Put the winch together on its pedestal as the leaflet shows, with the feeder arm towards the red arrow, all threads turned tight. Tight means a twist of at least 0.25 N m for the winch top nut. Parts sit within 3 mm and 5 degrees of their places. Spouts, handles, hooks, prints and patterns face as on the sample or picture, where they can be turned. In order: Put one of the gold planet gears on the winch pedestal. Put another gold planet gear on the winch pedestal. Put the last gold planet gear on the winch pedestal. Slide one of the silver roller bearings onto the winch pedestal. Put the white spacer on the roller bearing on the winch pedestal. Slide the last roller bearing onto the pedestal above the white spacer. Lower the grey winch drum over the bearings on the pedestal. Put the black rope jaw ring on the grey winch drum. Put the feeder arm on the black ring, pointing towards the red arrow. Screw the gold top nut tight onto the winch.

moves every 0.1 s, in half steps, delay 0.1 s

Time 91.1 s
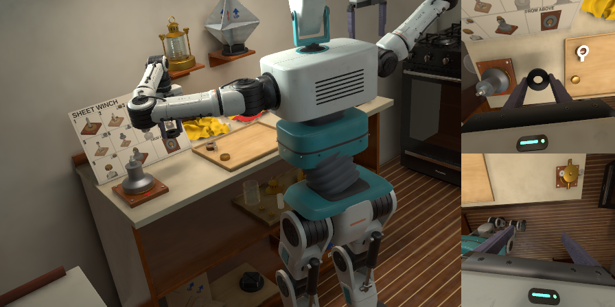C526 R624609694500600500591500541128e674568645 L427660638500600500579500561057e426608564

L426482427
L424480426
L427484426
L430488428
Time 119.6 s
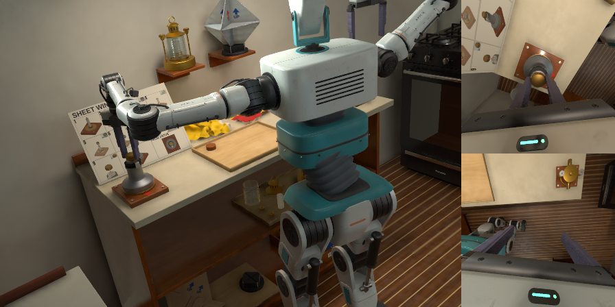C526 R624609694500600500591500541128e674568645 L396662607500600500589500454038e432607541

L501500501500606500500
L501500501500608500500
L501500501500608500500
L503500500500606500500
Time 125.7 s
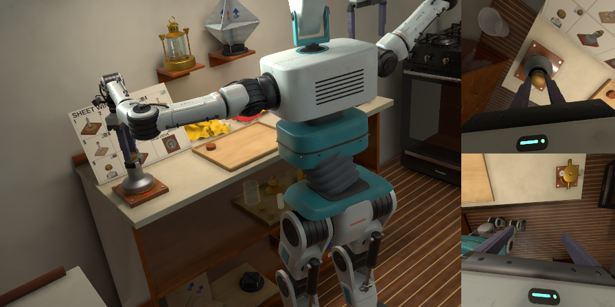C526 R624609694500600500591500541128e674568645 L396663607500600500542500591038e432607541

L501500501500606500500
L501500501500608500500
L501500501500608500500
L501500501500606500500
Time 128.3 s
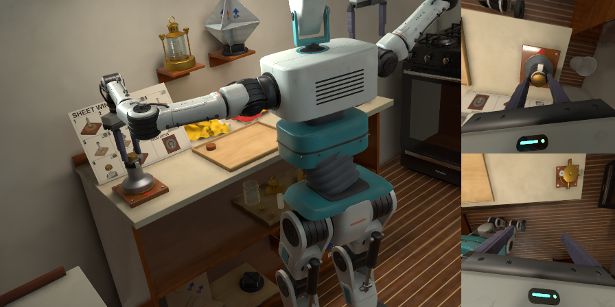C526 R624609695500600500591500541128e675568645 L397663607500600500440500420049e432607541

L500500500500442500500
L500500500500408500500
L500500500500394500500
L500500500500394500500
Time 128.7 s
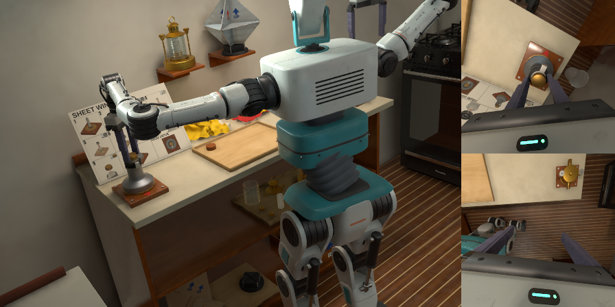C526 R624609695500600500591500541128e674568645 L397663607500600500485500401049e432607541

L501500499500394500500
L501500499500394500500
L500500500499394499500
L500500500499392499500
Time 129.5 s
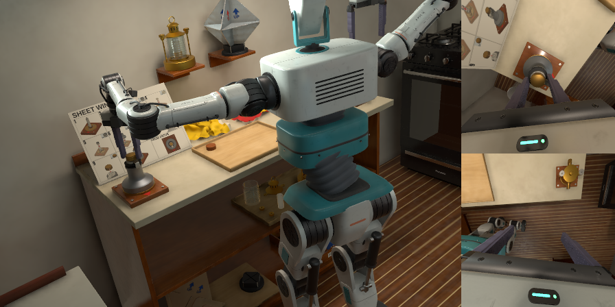C526 R624609694500600500591500541128e674568645 L397663607500600500598500480049e432606541

L500500500500394500500
L500500500500394500500
L500500500499394499500
L500500500499394499500
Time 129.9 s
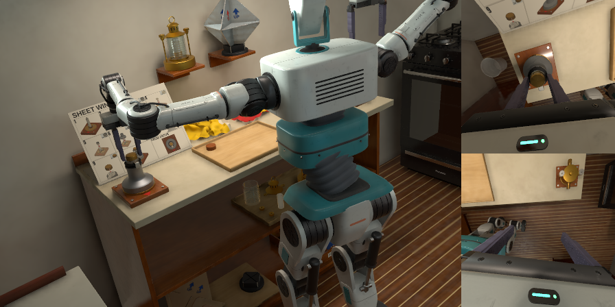C526 R624609694500600500591500541128e674568645 L397663607500600500577500564049e432607541

L500500500500394500500
L500500500501394501500
L500500500500394500500
L500500500500392500500
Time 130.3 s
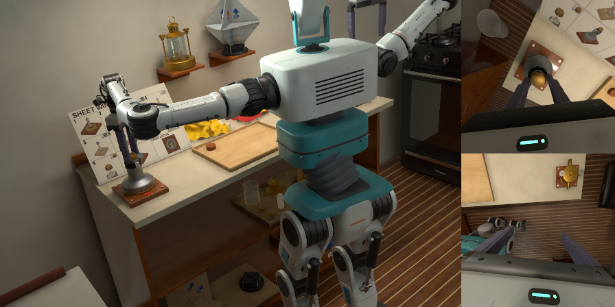C526 R624609695500600500591500541128e674568645 L397663607500600500517500599049e432606541

L500500500500392500500
L500500500500394500500
L500500500500394500500
L500500500500394500500
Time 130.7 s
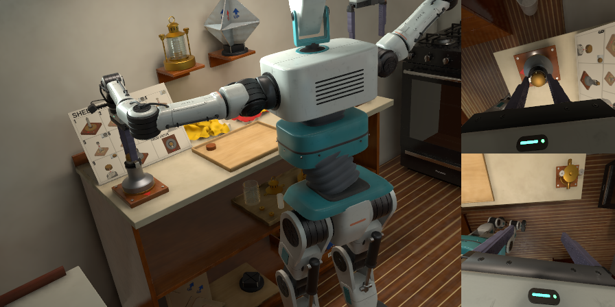C526 R624609694500600500591500541128e674568645 L397663607500600500433500574049e432607541

L500500500500394500500
L500500500500410500500
L500500500500452500500
L500500500500486500500
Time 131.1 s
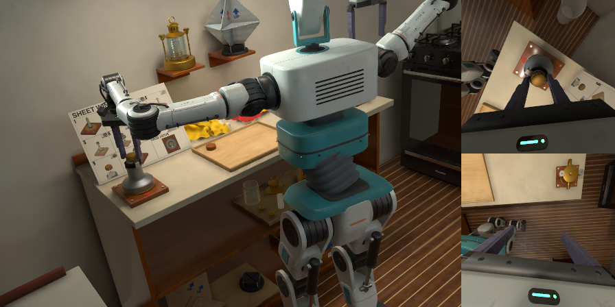C526 R624609694500600500591500541128e674568645 L397663607500600500401500513049e432607541

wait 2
L500500500500500500460
L500500500500500500460
L500500500500500500460
hold
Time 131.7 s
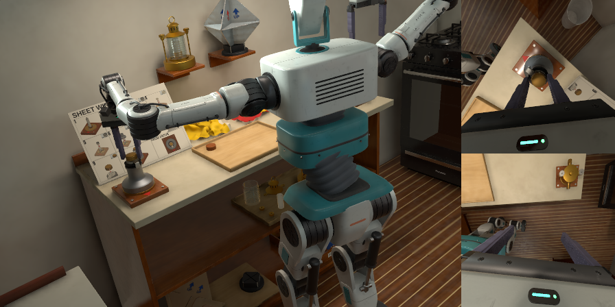C526 R624609695500600500591500541128e674568645 L397663607500600500401500511049e432607541

L500500500500500500460
L503500500500502500490
L503500500500518500490
L503500500500558500490
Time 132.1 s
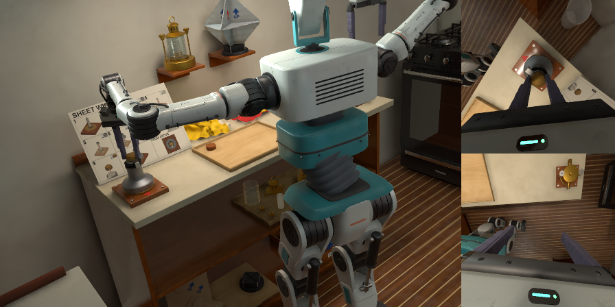C526 R624609695500600500591500541128e674568645 L396663607500600500401500513038e432607541

L503500500500592500500
L503500500500606500500
L501500501500608500500
L501500501500608500500
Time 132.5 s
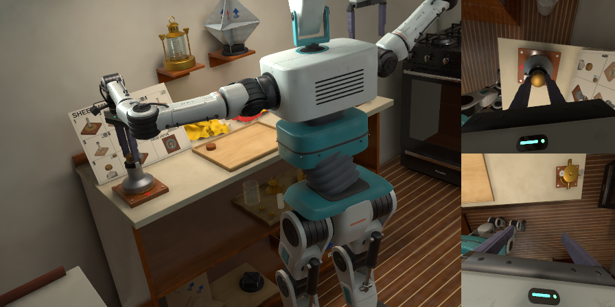C526 R624609695500600500591500541128e674568645 L396663607500600500437500578038e432606541

L501500501500608500500
L501500501500608500500
L501500501500608500500
L501500501500606500500
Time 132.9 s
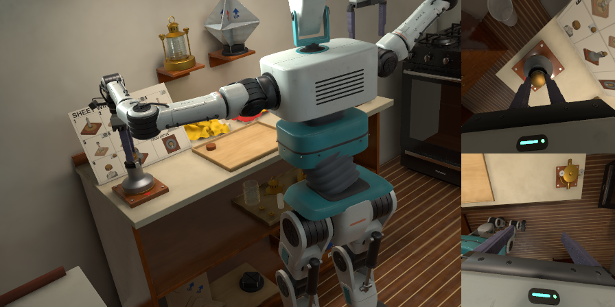C526 R624609694500600500591500541128e674568645 L396663607500600500514500599038e432606541

L501500501500606500500
L501500501500608500500
L501500501500608500500
L501500501500606500500
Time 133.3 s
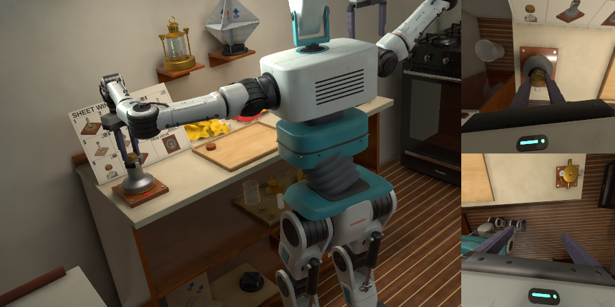C526 R624609694500600500591500541128e674568645 L396663607500600500575500566038e432606541

L501500501500606500500
L501500501500608500500
L501500501500608500500
L501500501500606500500
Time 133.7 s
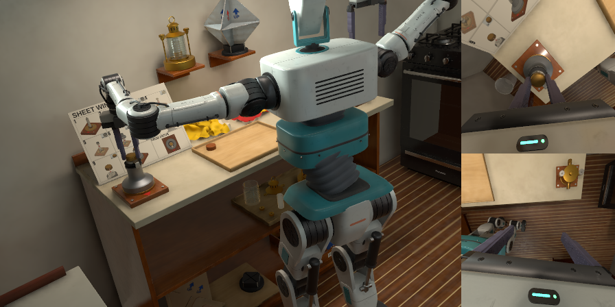C526 R624609694500600500591500541128e674568645 L396663607500600500598500482038e432606541

L501500501500606500500
L501500501500606500500
L501500501500608500500
L501500501500608500500
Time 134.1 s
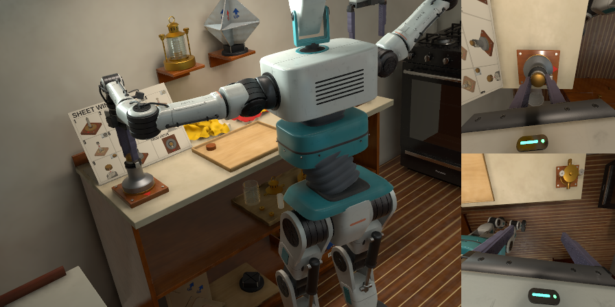C526 R624609694500600500591500541128e674568645 L396663607500600500564500423038e432606541

L501500501500606500500
L503500500500606500500
L503500500500608500500
L503500500500608500500
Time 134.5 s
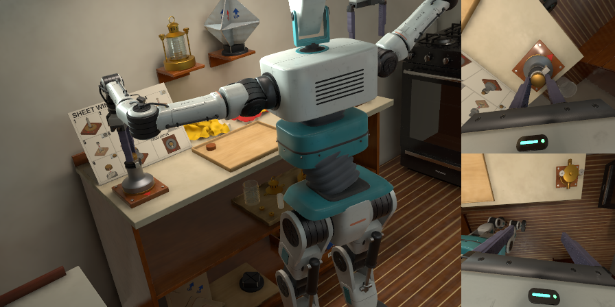C526 R624609695500600500591500541128e674568645 L396663607500600500488500401038e432606541

L503500500500590500500
L503500500500548500500
L503500500500514500500
hold
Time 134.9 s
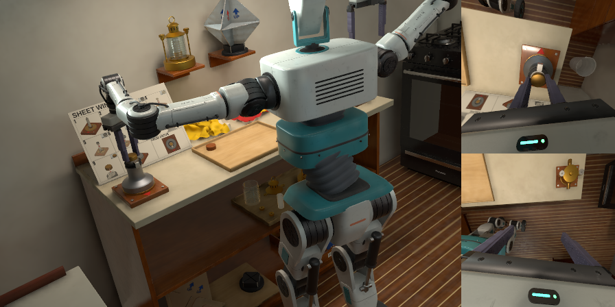C526 R624609695500600500591500541128e674568645 L396663607500600500440500420038e432606541

hold
L503500500500500500511
hold
hold
hold
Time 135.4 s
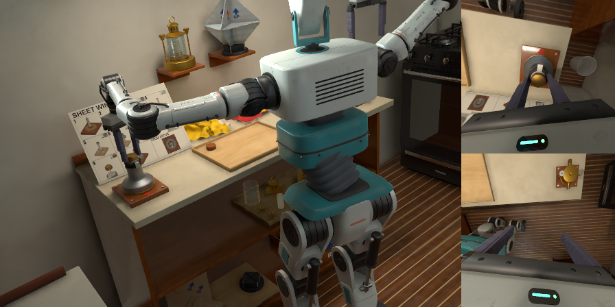C526 R624609694500600500591500541128e675568645 L397663607500600500440500420049e432606541

L500500500500482500500
L500500500500442500500
L500500500500408500500
L500500500500394500500
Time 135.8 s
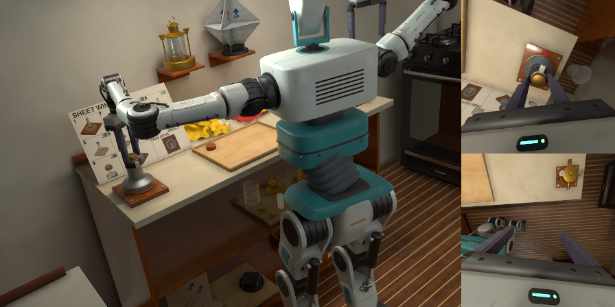C526 R624609695500600500591500541128e675568645 L397663607500600500465500406049e432606541

L499500501500394500500
L499498501500394500500
L500500500500394500500
L501500499500394500500
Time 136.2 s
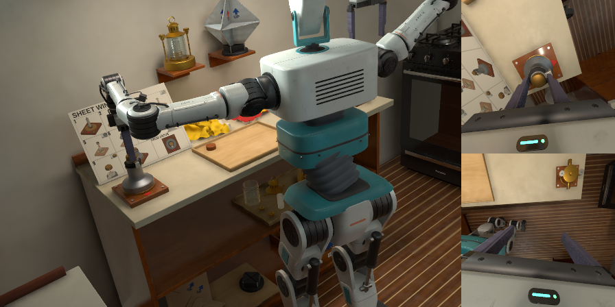C526 R624609695500600500591500541128e674568645 L397663607500600500544500410049e432606541

L500500500500394500500
L500500500500392500500
L500500500499392499500
L500500500499394499500
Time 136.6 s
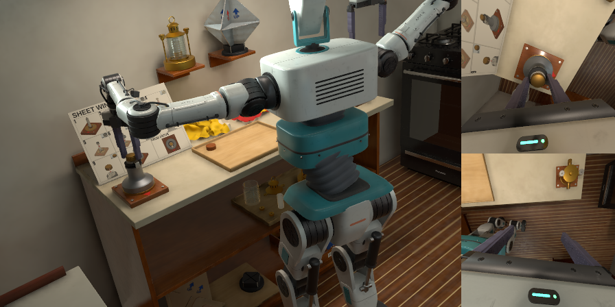C526 R624609695500600500591500541128e674568645 L397663607500600500598500479049e432606541

L500500500500394500500
L499500499500394500500
L501500499500394500500
L500502500500394500500
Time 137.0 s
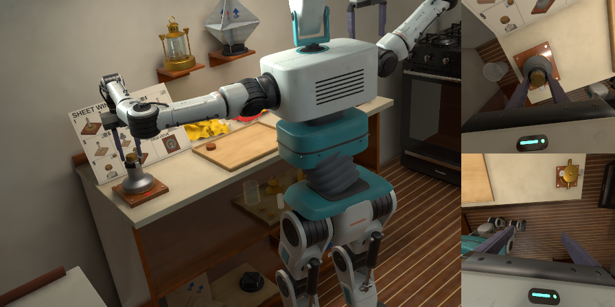C526 R624609694500600500591500541128e674568645 L397663607500600500583500556049e432606541

L500500500500394500500
L500500500500394500500
L500500500500394500500
L500500500500394500500
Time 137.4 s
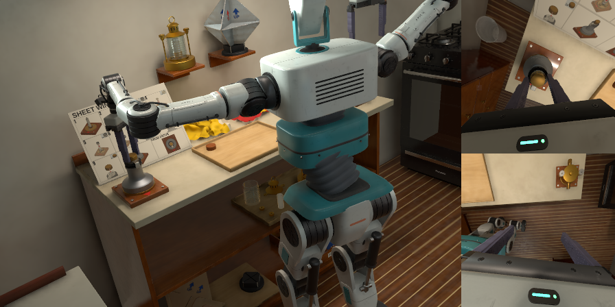C526 R624609695500600500591500541128e674568645 L397663607500600500527500596049e432606541

L500500500500392500500
L500500500500392500500
L500500500500394500500
L500500500500394500500
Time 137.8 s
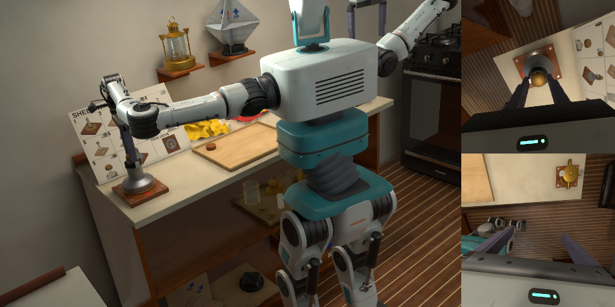C526 R624609695500600500591500541128e674568645 L397663607500600500449500586049e432606541

L500500500500394500500
L500500500500394500500
L500500500500410500500
L500500500500452500500
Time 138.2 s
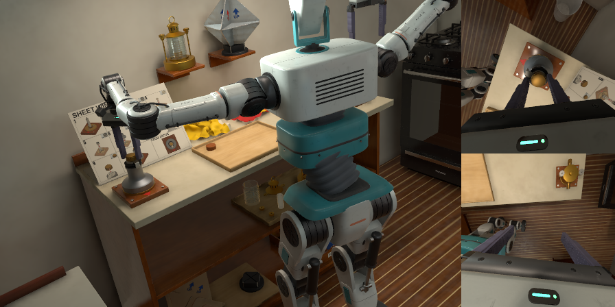C526 R624609695500600500591500541128e674568645 L397663607500600500403500524049e432606541

L500500500501486501500
hold
hold
L500500503500500500460
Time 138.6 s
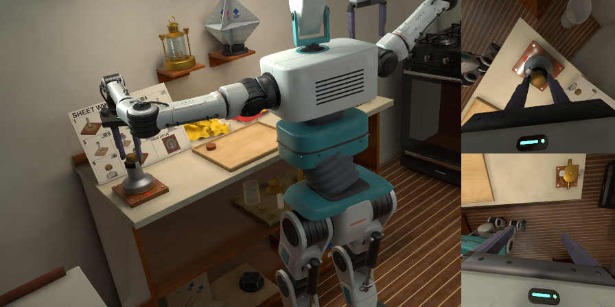C526 R624609694500600500591500541128e674568645 L397663606500600500401500511049e432605541

L499500501500500500460
L500500500500500500460
hold
hold
hold
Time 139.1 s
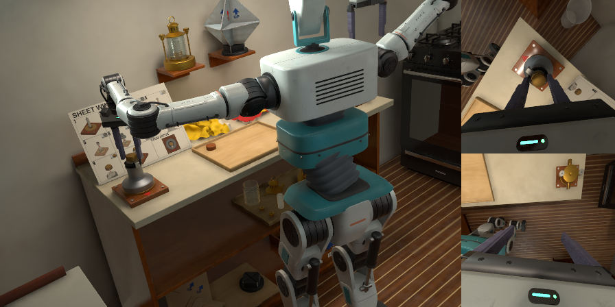C526 R624609694500600500591500541128e674568645 L397663607500600500401500511049e432606541

hold
L500500500501500499461
hold
L503500500499500499500
